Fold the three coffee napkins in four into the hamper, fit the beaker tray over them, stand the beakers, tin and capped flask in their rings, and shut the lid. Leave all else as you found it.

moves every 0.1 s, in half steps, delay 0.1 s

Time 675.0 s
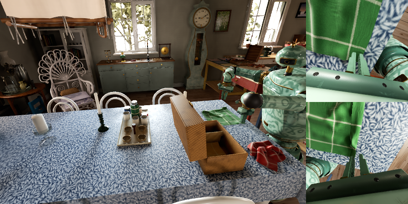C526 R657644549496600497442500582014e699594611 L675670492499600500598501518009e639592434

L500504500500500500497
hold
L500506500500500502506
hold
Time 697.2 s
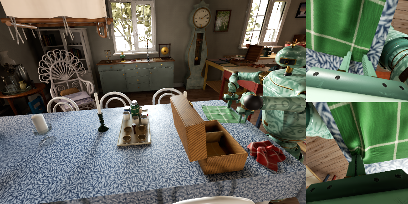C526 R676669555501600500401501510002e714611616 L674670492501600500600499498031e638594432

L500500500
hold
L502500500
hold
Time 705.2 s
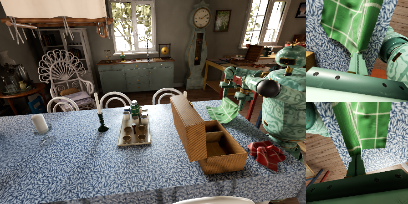C526 R658635549497600500400497497002e697595610 L660635488497600499600503505002e643568420

R475442489498494508500 L483442489500496508500
R475442487498494508500 L483442489498498508500
R473444489500494506500 L481442489498498508500
R475442489500496506500 L481442489498496508500
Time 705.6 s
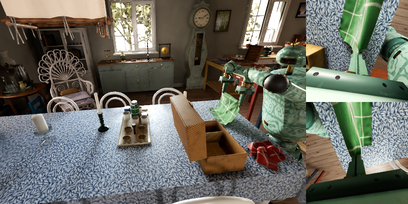C526 R652622547492600499401492493002e694587607 L656623485492600499599508507002e646561415

R485438489500498510500 L489438488498496508500
R496436490499498512500e496470490 L500434490498498510500
R500434492499500512500 L504434490499500512500
R500434492498500510500 L504436490498500510500
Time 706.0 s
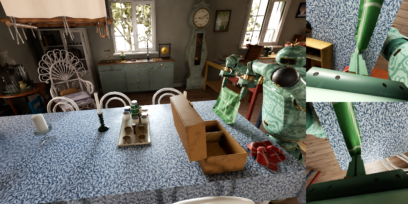C526 R649609545485599498402485491002e692580605 L654609483485599498599515509002e652552413

R500434490498500510500 L504434490498500510500
R500438492500500510500 L504438492498500510500
R500462496 L502462496498500508500
R500488498500500502500 L500486498
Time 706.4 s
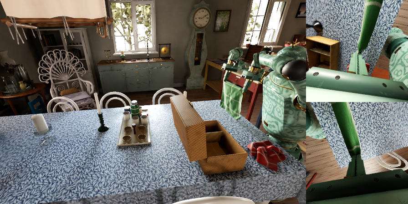C526 R649596543478598498403478491002e693572603 L655596481478598498597522508002e659544410

R500500500
hold
hold
hold
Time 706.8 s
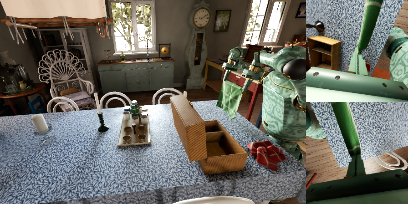C526 R649595543478597498403478491002e693571602 L654596481477597497597523508002e660542410

hold
hold
hold
hold
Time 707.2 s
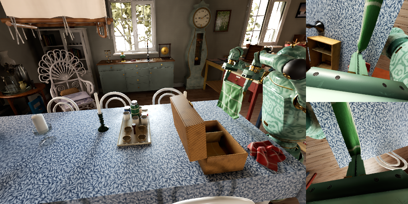C526 R649596543478597498403478491002e693571602 L654596481477597497597523508002e660543410

hold
hold
hold
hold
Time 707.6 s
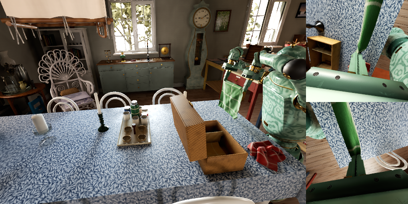C526 R649596543478597498403478491002e693571602 L654596481477597497597523508002e660543410

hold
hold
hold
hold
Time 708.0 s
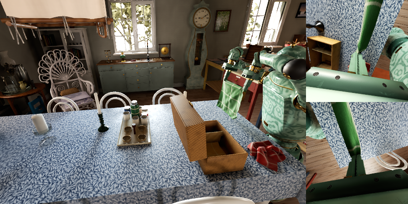C526 R649596543478597498403478491002e693571602 L654596481477597497597523508002e660543410

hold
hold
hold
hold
